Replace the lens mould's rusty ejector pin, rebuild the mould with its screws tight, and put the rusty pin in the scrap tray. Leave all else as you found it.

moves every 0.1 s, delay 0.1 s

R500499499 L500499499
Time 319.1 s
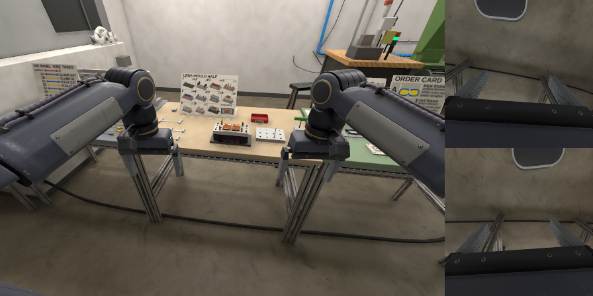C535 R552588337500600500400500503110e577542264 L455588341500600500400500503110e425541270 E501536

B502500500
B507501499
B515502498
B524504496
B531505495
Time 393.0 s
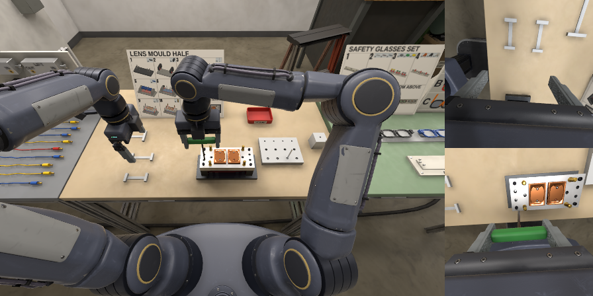C554 R485616334500600500598500481083e561555315 L429623339500600500500500600110e420537266 E500555

R517499499500559500500e509484480
R517499499500560500500e508484479
R517499499500560500500e507484479
R517499499500560499500e506486478
R518499499500560499500e505487478
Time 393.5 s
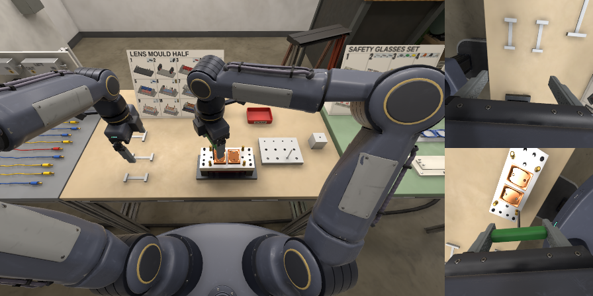C554 R493616334500600500531500405083e565547304 L429623339500600500500500600110e420537266 E500555

R517499499500561500500e505488479
R517499498500560500500
R517499499500560500500
R517500499500559500500
R517499499500560500500
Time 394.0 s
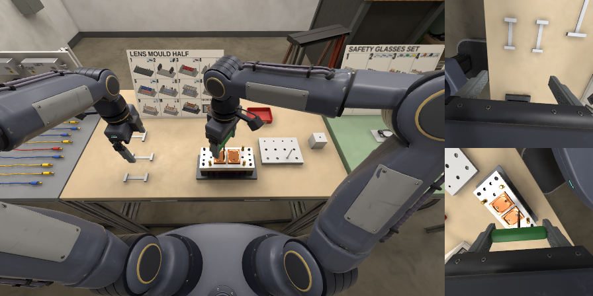C554 R502616334500600500432500427083e567541293 L429623339500600500500500600110e420537266 E500555

R517499499500561499500
R516499499500560499500
R516499499501559500500
R517499499501559500500
R517499499500559500500
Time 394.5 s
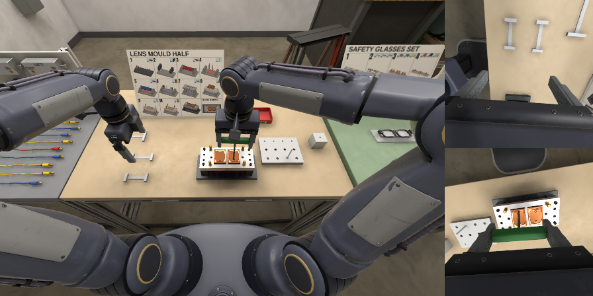C554 R509616334500600500401500516083e567539286 L429623339500600500500500600110e420537266 E500555

R517500499500560500500
R517500499500561500500
R517499498500560500500
R517499499500560500500
R517499499501559500500
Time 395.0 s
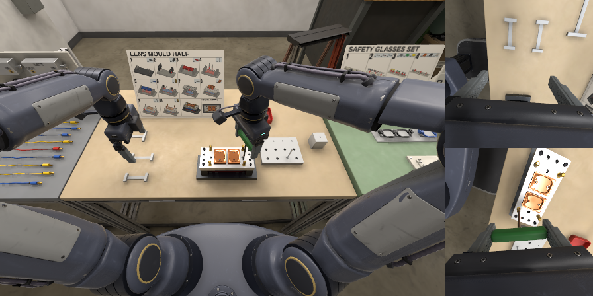C554 R518616334500600500467500594083e568536279 L429623339500600500500500600110e420537266 E500555

R515500499500555500500
R513504499500548500500
R510508499500537499500
R506507499500522499500
hold
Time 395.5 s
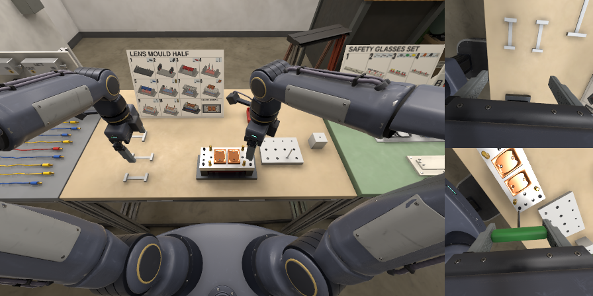C554 R524618334500600500549500587083e569536275 L429623339500600500500500600110e420537267 E500555

hold
hold
R500509499501500500500
R500517500e501502507
R501515499
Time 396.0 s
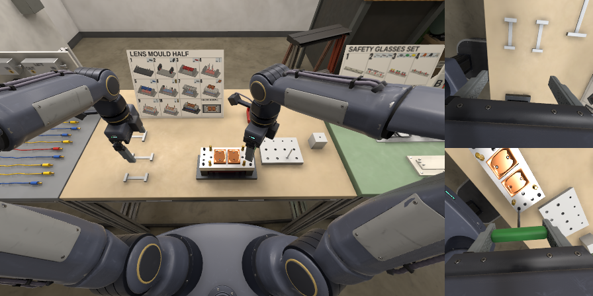C554 R524622334501600500550499587083e569536276 L429623339500600500500500600110e420537267 E500555

R501507499500500501500
R500503499
R500503499
R500502499
R500502499500496500500
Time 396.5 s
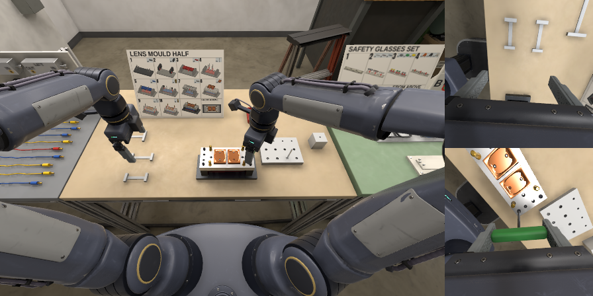C554 R524625334500600500550500587083e569536277 L429623339500600500500500600110e420537266 E500555

R500501499500476500500
R501500499500454500500
R501500499500442500500
R501500498500439500500
R500500498500438500500
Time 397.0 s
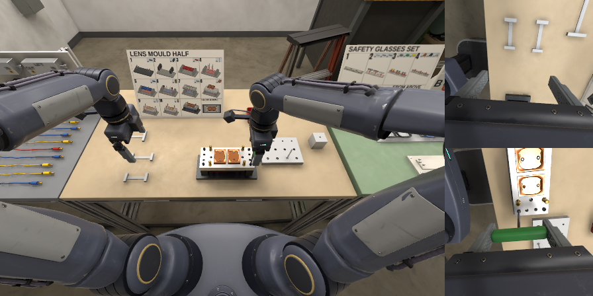C554 R524625334500600500477500597083e571537278 L429623339500600500500500600110e420537266 E500555

R501500499500439500500
R501500499500439500500
R501500499500438500500
R500500499500439499500
R500500499500438499500
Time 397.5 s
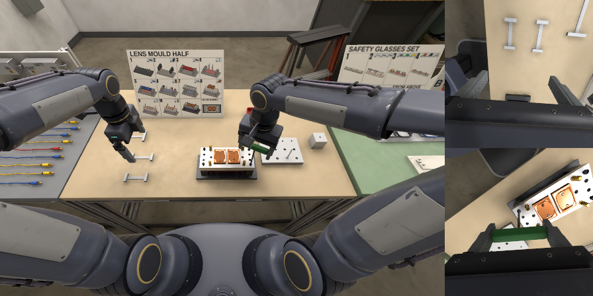C554 R525625334500600500403500524083e573538279 L429623339500600500500500600110e420537266 E500555

R501500499500439500500
R501500499500440500500
R501500499500440500500e507504505
R501500499500440500500
R501500499500439500500
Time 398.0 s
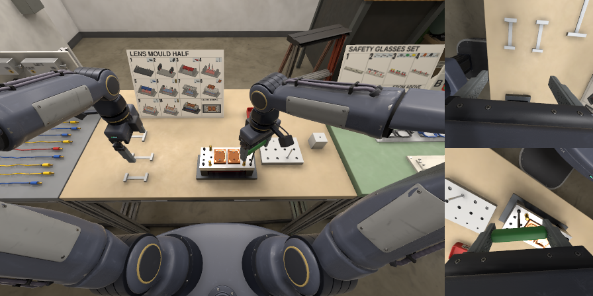C554 R525625334500600500426500433083e575539281 L429623339500600500500500600110e420537266 E500555

R501500499500438500500
R501500499500440499500
R501500499501439499500
R501500499501438500500
R501500499500438500500
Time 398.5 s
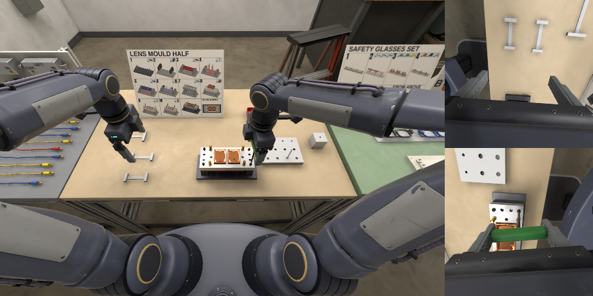C554 R525625334499600500537501407083e579541283 L429623339500600500500500600110e420537266 E500555

R500500499500438499500e509507510
R500500499500439499500
R501500499500439500500
R501500499500444500500
R500500499500464500500
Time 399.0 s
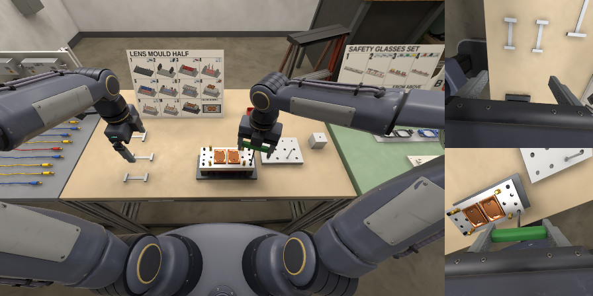C554 R525625335500600500598500479083e582544286 L429623339500600500500500600110e420537266 E500555

hold
R501500499500498500500
hold
hold
R500497499
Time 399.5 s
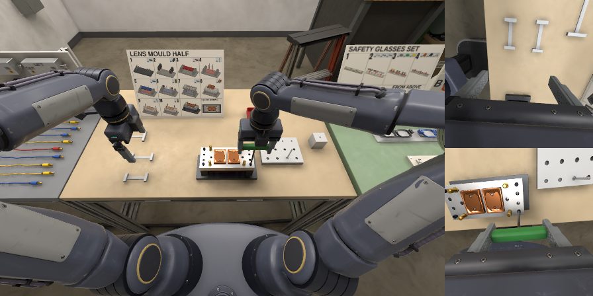C554 R525625335499600500600501501083e583544287 L429623339500600500500500600110e420537266 E500555

R500494499500503499500
R500493499500524499500
R500496499500546500500
R500499499501558500500
R501500499501561500500
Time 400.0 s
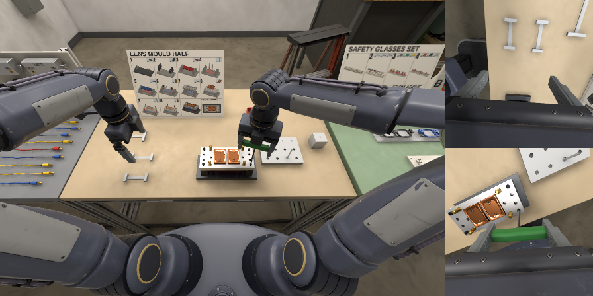C554 R524623335500600500586500450083e581542285 L429623339500600500500500600110e420537266 E500555

R501499498500561500500
R501499498500562500500
R500499499500561500500
R500500499500561500500
R500499499500560500500
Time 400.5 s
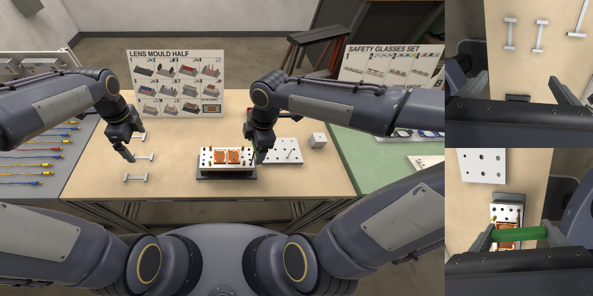C554 R525623334500600500505500400083e578540282 L429623339500600500500500600110e420537266 E500555

R501499499500560500500
R501499499500561500500
R501500499500561500500
R500499499500562500500
R500499498500561500500
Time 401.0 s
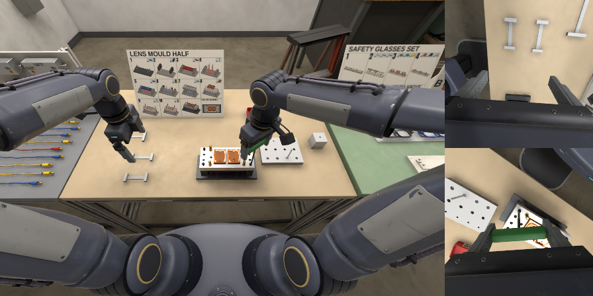C554 R525623334500600500414500449083e575539280 L429623339500600500500500600110e420537266 E500555

R500499499501561500500
R500500499501562500500
R500500499500561500500
R500499498500562501500e499499500
R500499499500562501500
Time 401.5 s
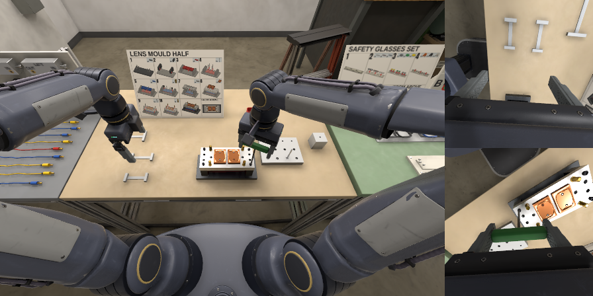C554 R525623334500600500416500554083e572537278 L429623339500600500500500600110e420537266 E500555

R500499499500561500500
R500500499500560500500
R500499499500560500500
R500499499500560500500
R500499499500557500500
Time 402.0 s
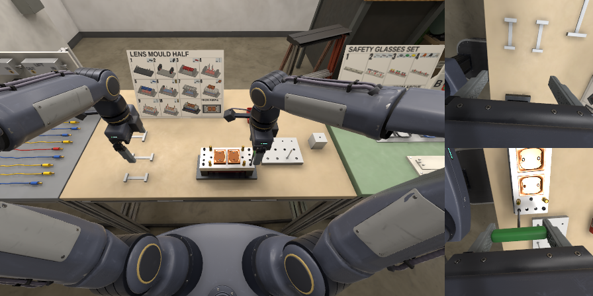C554 R524623334500600500520500598083e570537277 L429623339500600500500500600110e420537267 E500555

R500500499501536500500
R500501499501515500500
R501502499
R501503499
R501503499
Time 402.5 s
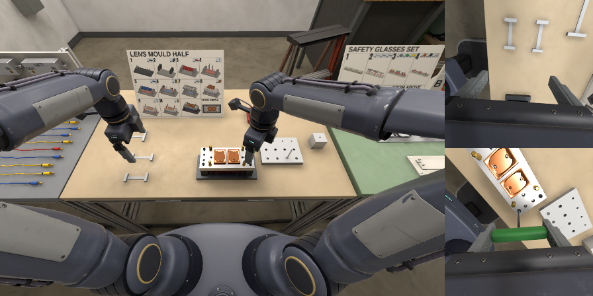C554 R524624334500600501550500586083e570536277 L429623339500600500500500600110e420537267 E500555

R500502499500496500500
R500501499499476500500
R500500499499454500500
R501500499500442500500
R501500498500439500500
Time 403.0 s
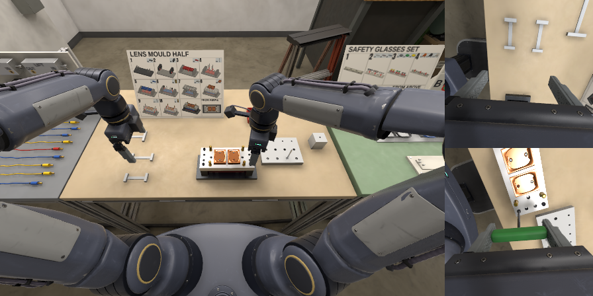C554 R524625334500600500498500600083e571537278 L429623339500600500500500600110e420537267 E500555

R501500498500439500500
R500500499500438499500
R501500499500439499500
R501500499500440500500
R501500499500439500500
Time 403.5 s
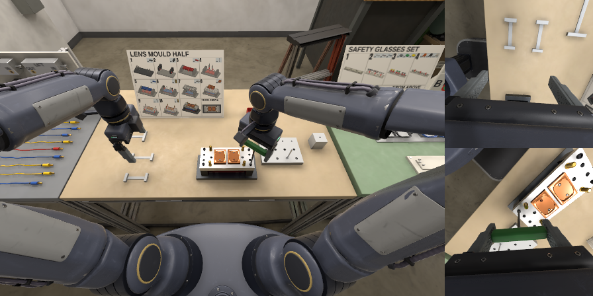C554 R525625334500600500416500554083e572537279 L429623339500600500500500600110e420537267 E500555

R501500499500439500500
R500500499500439499500e507505506
R500500499500438499500
R501500499500438500500
R501500499500439500500
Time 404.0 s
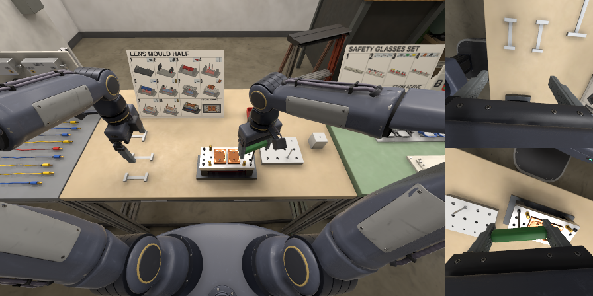C554 R525624334500600500419500441083e576539281 L429623339500600500500500600110e420537266 E500555

R501500499500438500500
R500500499500440499500
R500500499500440500500
R500500499500438500500
R501500499500439500500
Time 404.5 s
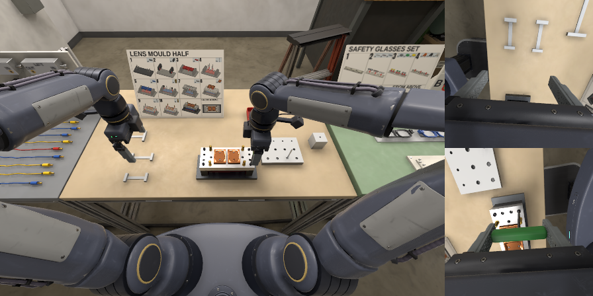C554 R525624334500600500505500400083e578540283 L429623339500600500500500600110e420537266 E500555

R500500499500438500500
R500500499500438500500
R500500499500440500500e510507508
R500499498500440500500
R501499498500442500500
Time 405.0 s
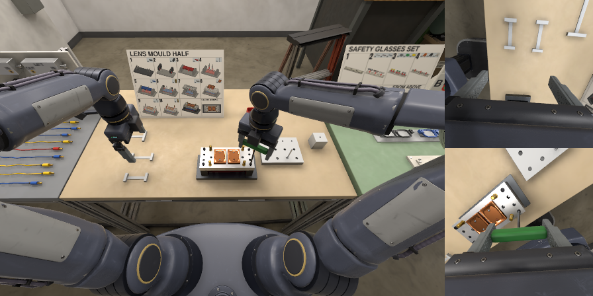C554 R524624334500600500595500468083e582544286 L429623339500600500500500600110e420537266 E500555

R501500499500462500500
hold
R500500499
hold
R500499499500500500500
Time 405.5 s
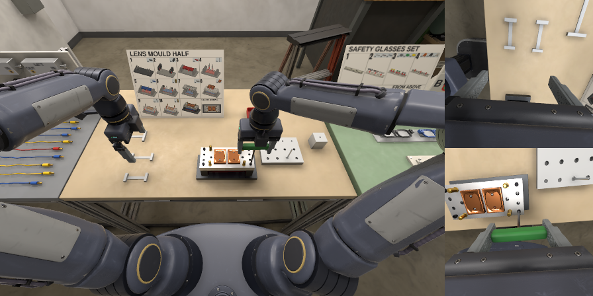C554 R524624334500600500600500501083e584545287 L429623339500600500500500600110e420537266 E500555

R501496499
R500493499500504500500
R500494499500524500500
R500497499500546500500
R501499499500559500500
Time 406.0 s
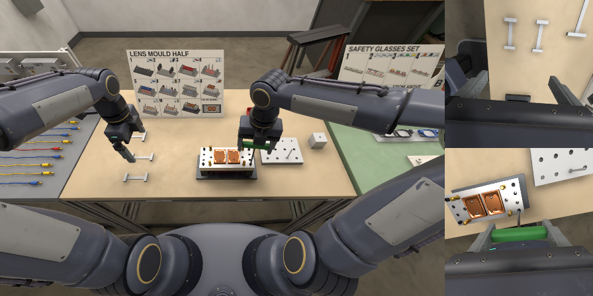C554 R524623335500600500598500479083e583544286 L429623339500600500500500600110e420537266 E500555

R500499499500560500500
R500499499500562500500
R501499499500561500500
R501499499500560500500
R500500498500560500500
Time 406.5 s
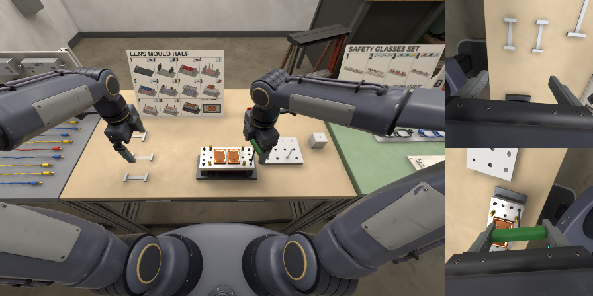C554 R525623334500600500516500401083e578540282 L429623339500600500500500600110e420537266 E500555

R500500498500560500500
R501499499500562500500
R501499499500561500500
R500499499500561500500
R500500498500560500500
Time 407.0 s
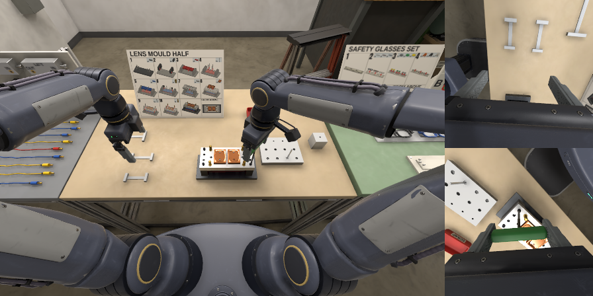C554 R525623334500600500420500440083e575539280 L429623339500600500500500600110e420537266 E500555

R500499499500562500500
R500499499500561500500
R500499499500562500500
R500500499500560500500e499499499
R500500499500562501500
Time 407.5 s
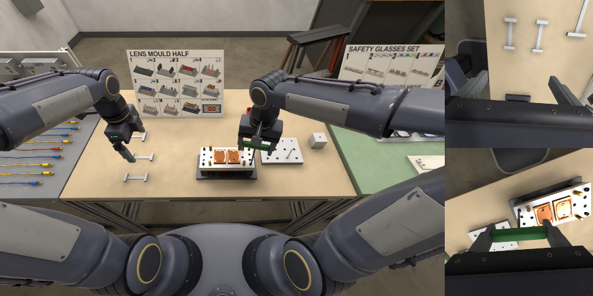C554 R525623334500600500406500534083e573538279 L429623339500600500500500600110e420537266 E500555

R500499499500561500500
R500499499500561500500
R500499499501561500500
R500499499501561500500
R500499499500562500500
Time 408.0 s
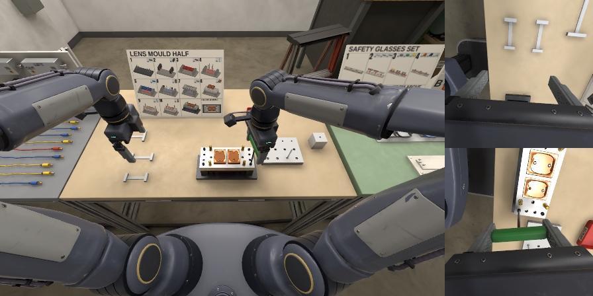C554 R524623334500600500497500600083e571537277 L429623339500600500500500600110e420537266 E500555

R500500499500558500500
R500500499500537500500
R501501499500514500500
R501502499
R501503499
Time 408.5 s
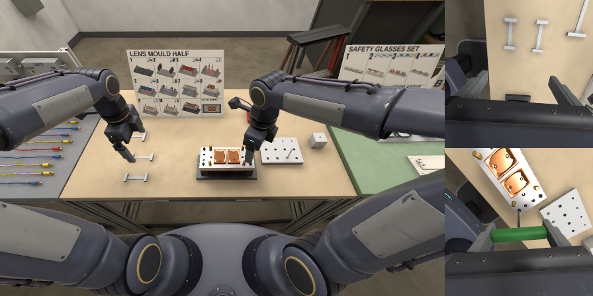C554 R524623334500600500550500586083e570536277 L429623339500600500500500600110e420537266 E500555

R500503499
R500502499500496500500
R500501498500476500500
R501500498500454500500
R501500498500441500500
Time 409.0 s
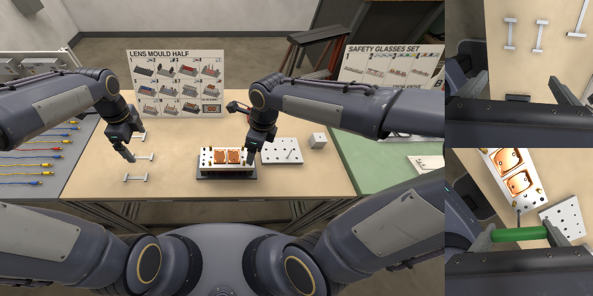C554 R524624334500600501519499598083e570536277 L429623339500600500500500600110e420537266 E500555

R501500498499440500500
R501500499499439500500
R501500498499438500500
R501500498500438500500
R501500498500438500500e507503505
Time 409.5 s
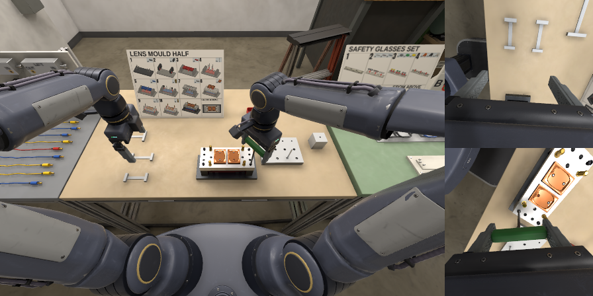C554 R525624334499600501422499562083e572537278 L429623339500600500500500600110e420537266 E500555

R501500499500439499500
R501500499499438499500
R501500499500438499500
R501499499500439500500
R501499499500438500500
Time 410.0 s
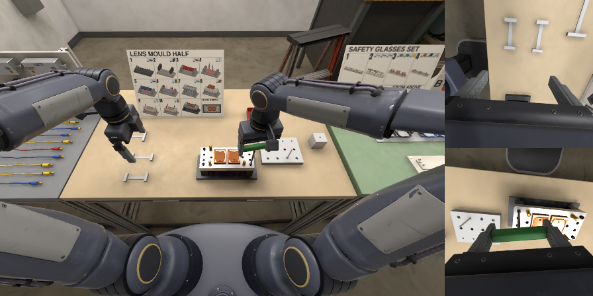C554 R525624334499600501408500460083e575539280 L429623339500600500500500600110e420537266 E500555

R501499499500438499500
R500499499500439499500
R500499499500439499500
R501499499500438500500e508505507
R501499499500438500500
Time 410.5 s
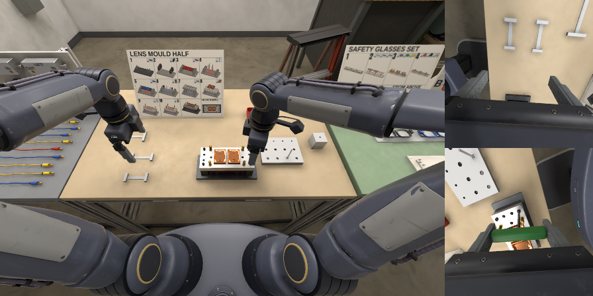C554 R525624334500600500495500400083e578540282 L429623339500600500500500600110e420537266 E500555

R501499499500439500500
R500499499500439499500
R500499499500439500500
R500499499500439500500
R500499499500439500500
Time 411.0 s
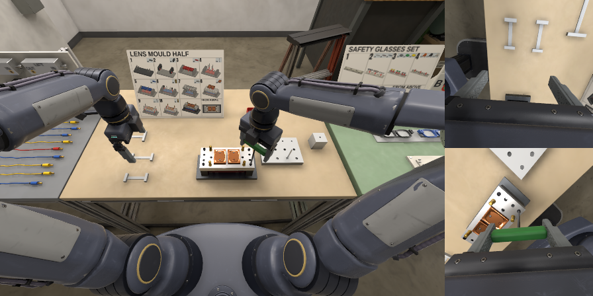C554 R524624334500600500586500449083e582543286 L429623339500600500500500600110e420537266 E500555

R500499498500443500500
R500499498500463500500
R500500499500486500500
hold
hold
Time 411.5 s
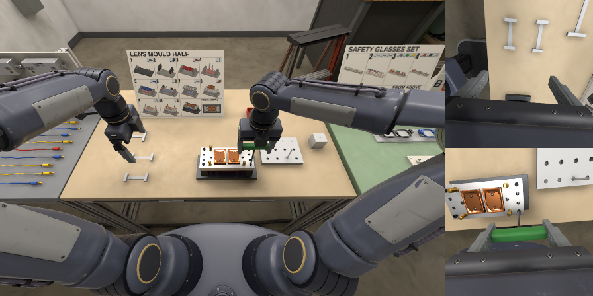C554 R524624335500600500600500501083e584545287 L429623339500600500500500600110e420537266 E500555

R501496499
R501494498500504500500
R501494498500524500500e498498496
R500497499501546500500e495496495
R500499500500559500500
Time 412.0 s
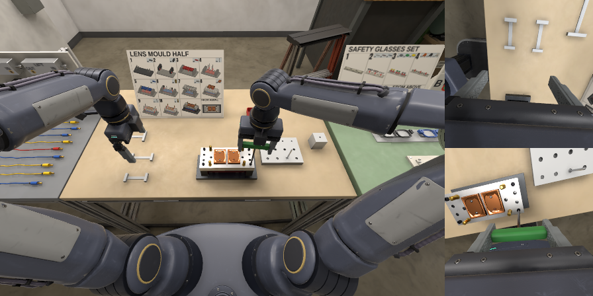C554 R525623334500600500595500468083e583544286 L429623339500600500500500600110e420537266 E500555

R500499499500560500500
R501499499500561500500
R501499499500561500500
R501500499500560500500
R500499499500561500500
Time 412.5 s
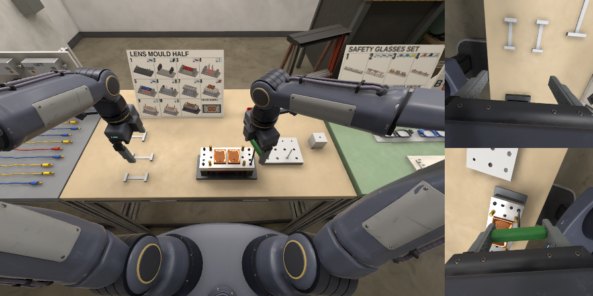C554 R525623335500600500517500401083e579541282 L429623339500600500500500600110e420537266 E500555

R500499498500562500500
R500499499500562500500
R500500499500560500500
R500499499500562500500
R501499498500562500500
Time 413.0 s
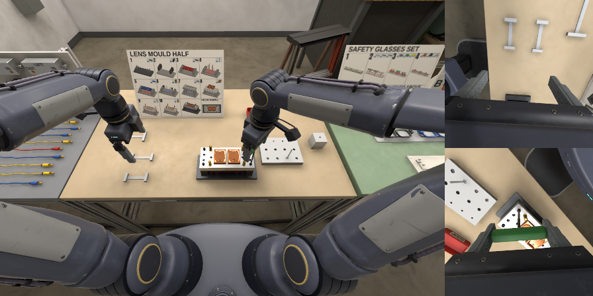C554 R525623334500600500427500432083e576539281 L429623339500600500500500600110e420537266 E500555

R500499498500561500500
R500500499500560500500
R500500499500561500500
R500499499500562500500
R500499499500560500500
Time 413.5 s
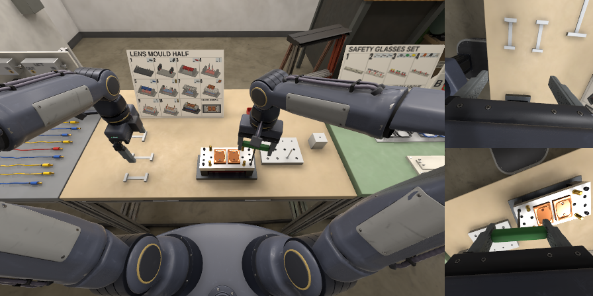C554 R525623334500600500410500544083e573538278 L429623339500600500500500600110e420537266 E500555

R500499499500561500500
R500499499501561500500e499500499
R500499499501561500500
R501500499500561500500
R501500499500561500500
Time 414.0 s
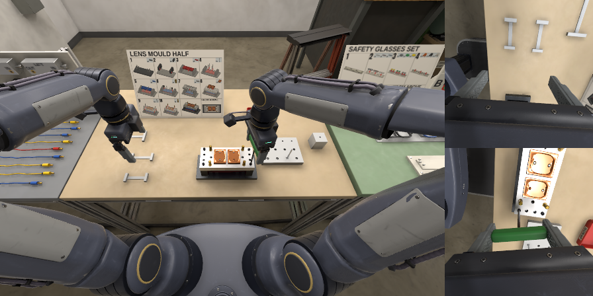C554 R524623334500600500498500600083e571537278 L429623339500600500500500600110e420537266 E500555

R500499499500557500500
R500500499500538500500
R500501499
R501502499
R500502499501500500500
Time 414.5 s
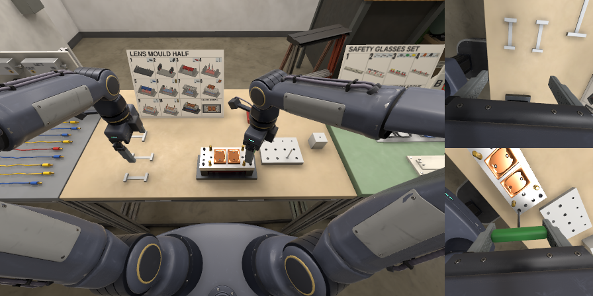C554 R524623334500600500550500587083e570536277 L429623339500600500500500600110e420537266 E500555

R500503499
R500502499500496500500
R501501499499476500500
R501500499499454500500
R501500498500442500500
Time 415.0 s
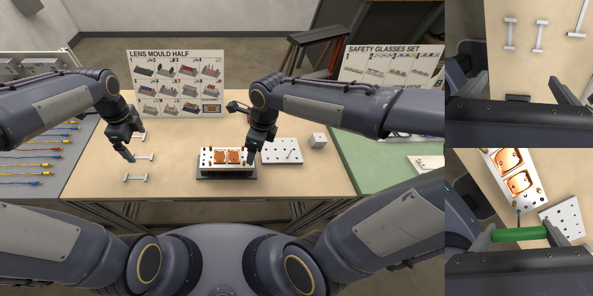C554 R524624334500600500530500595083e570537278 L429623339500600500500500600110e420537266 E500555

R501500498500440500500
R501500498500438500500
R501500499499438500500
R501500499500438500500
R501500498500439499500
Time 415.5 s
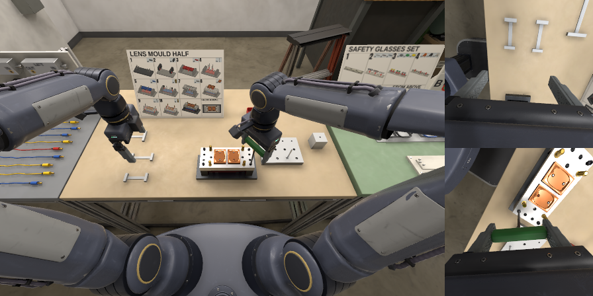C554 R525624334499600500423499563083e573538279 L429623339500600500500500600110e420537266 E500555

R501500498500438499500
R501500499500439499500
R501500499499438500500e507504507
R501500499499439500500
R501500499500438499500
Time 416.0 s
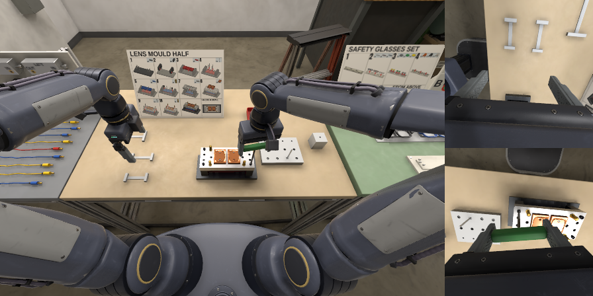C554 R525624334499600500409499459083e576539281 L429623339500600500500500600110e420537266 E500555

R501500499500440499500
R501500499500439500500
R501500499500438500500
R501500499500438500500
R500500499500440499500
